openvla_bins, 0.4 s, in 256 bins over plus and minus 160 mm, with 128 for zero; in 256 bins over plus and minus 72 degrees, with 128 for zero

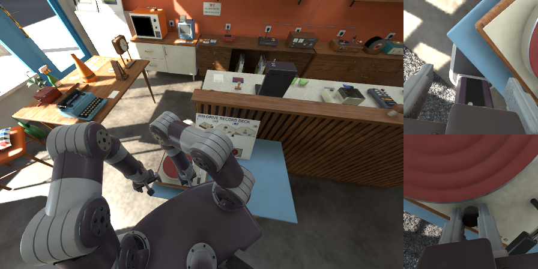R -80 286 820, 1 59 81, 83 -45 32, 21. L -277 272 730, 0 58 81, 87 -40 29, 94. Base. Camera 915, 0 -58 -81

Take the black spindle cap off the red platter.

128 130 130 128 128 128 119 128 128 128 128 128 128 255 128 128 128
